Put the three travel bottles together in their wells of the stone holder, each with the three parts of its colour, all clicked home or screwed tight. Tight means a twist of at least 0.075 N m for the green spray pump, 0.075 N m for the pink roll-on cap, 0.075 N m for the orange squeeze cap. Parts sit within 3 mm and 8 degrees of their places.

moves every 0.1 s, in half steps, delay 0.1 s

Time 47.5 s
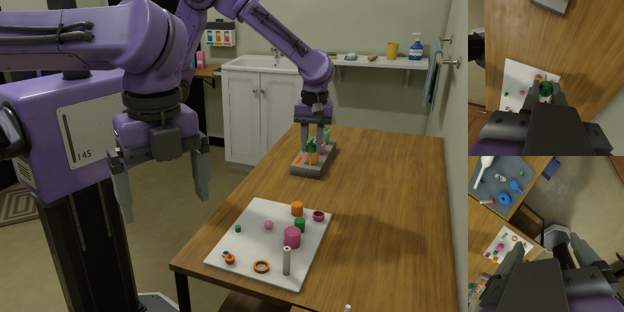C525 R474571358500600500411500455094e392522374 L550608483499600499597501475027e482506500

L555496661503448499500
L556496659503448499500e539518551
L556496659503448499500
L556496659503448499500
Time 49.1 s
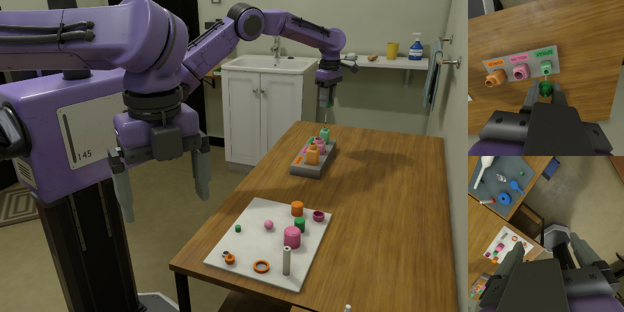C525 R474571359500600500411500455094e392522374 L579607570499600500573501568027e508530533

hold
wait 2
L498510499
L499520497
L499530497
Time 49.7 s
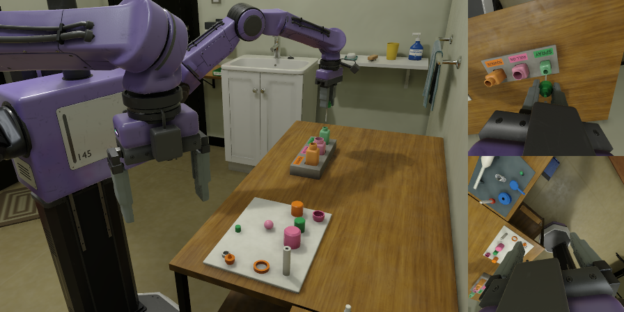C525 R474571358500600500411500455094e392522374 L579607570500600500573500568027e508530533

L500532500
L500536500
L499540502
L498554499
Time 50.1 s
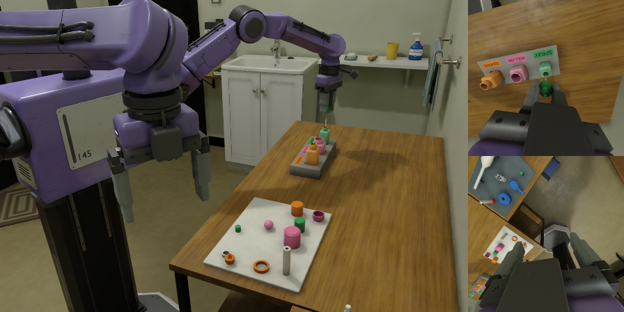C525 R474571358500600500411500455094e392522374 L580612570500600500573500568027e509531533

L500566500
L500564500
L500552500
L499538502
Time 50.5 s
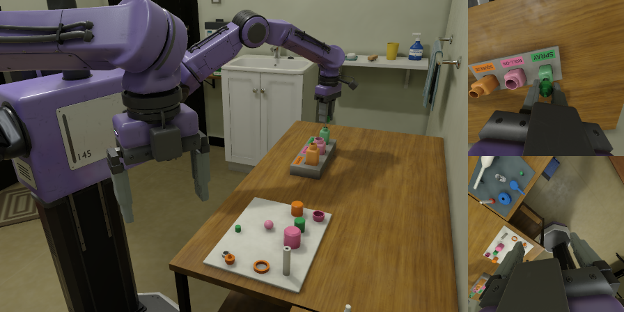C525 R474571358500600500411500455094e392522374 L580622570499600500573501568027e511535533

L498528499501504498500
L498518499500526500500
L500508500500556500500
L500504500500590500500e489498531
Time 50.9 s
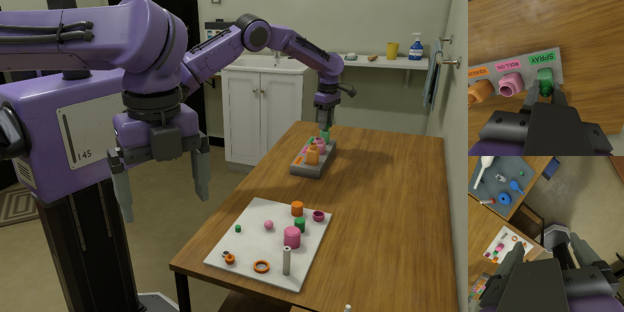C525 R474571358500600500411500455094e392522374 L579627570500600500576500565027e512537534

L500502500500616500500
L500502500500632500500
L500502500500638500500
L500502500500640500500
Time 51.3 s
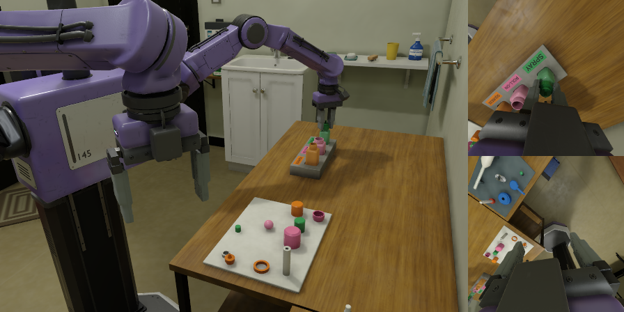C525 R474571359500600500411500455094e392522374 L580627570500600500600500503027e509537540

L500502500500642500500
L500502500499642502500e491506523
L500502500499642502500e497506512
L500502500499640502500e501504503
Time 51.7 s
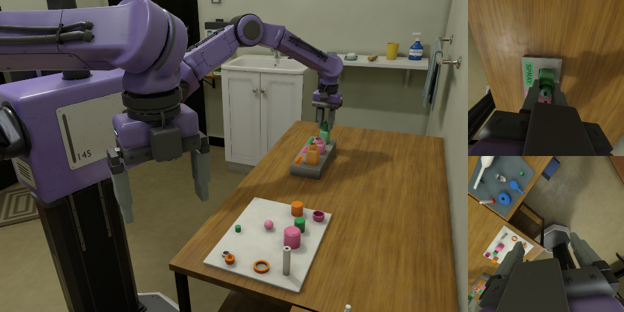C525 R474571358500600500411500455094e392522374 L580628570500600500578500438027e507537544

L500502500500640500500e500502500
L500502500500640500500e499502502
L500502500500642500500e499502502
L500502500500642500500e500500500
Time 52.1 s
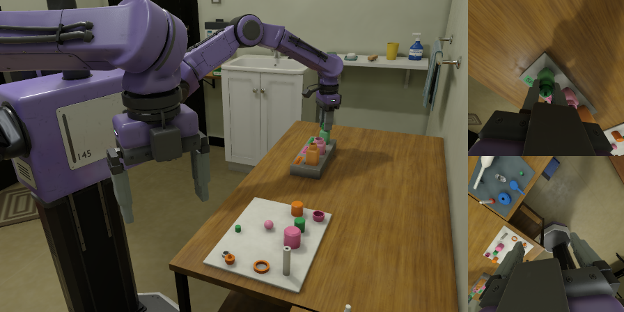C525 R474571358500600500411500455094e392522374 L580628570500600500510500400027e507538545

L500502500500642500500e500500500
L500502500500640500500e500500500
L500502500500640500500e501500498
L500502500500640500500e501500498
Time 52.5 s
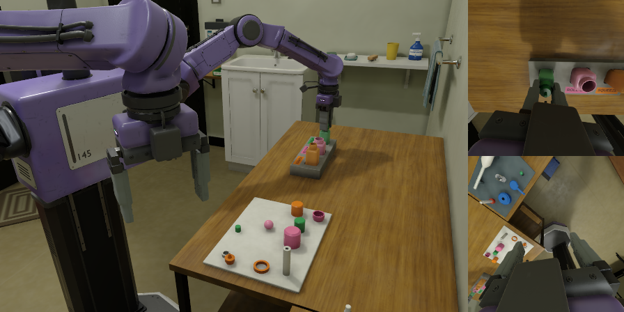C525 R474571358500600500411500455094e392522374 L580628569500600500435500424027e507538545

L500502500500642500500e501500498
L500502500500642500500e501500498
L499502502500638500500e499500502
L499502502500618500500e498500499
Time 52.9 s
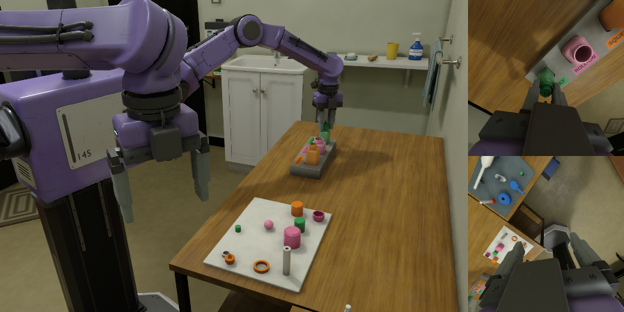C525 R474571358500600500411500455094e392522374 L580628569500600500400500494027e508538545

L500502500500594500500
L500502500500558500500
L500502500500524500510
L500502500500482500500
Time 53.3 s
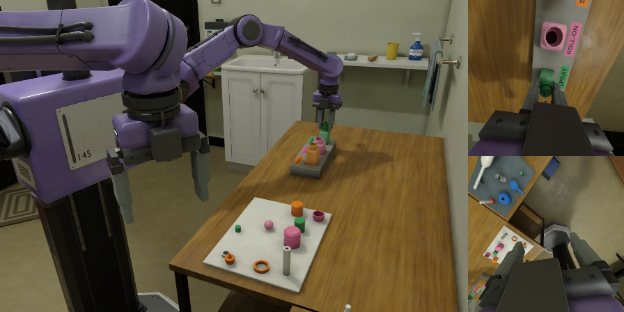C525 R474571358500600500411500455094e392522374 L579628569499600500414500552027e507538546

L500502500500446500500
L500498500501408498500
L500498500501380498500
L500498500500364500500
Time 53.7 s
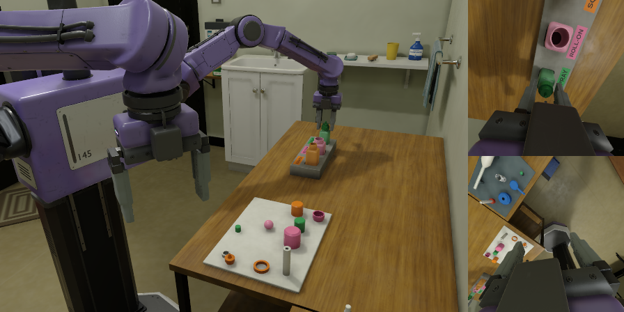C525 R474571359500600500411500455094e392522374 L580628570500600500405500530037e508538544

L500498500500358500500
L500500500500356500500e519502456
L500500500500356500500
L500500500500356500500
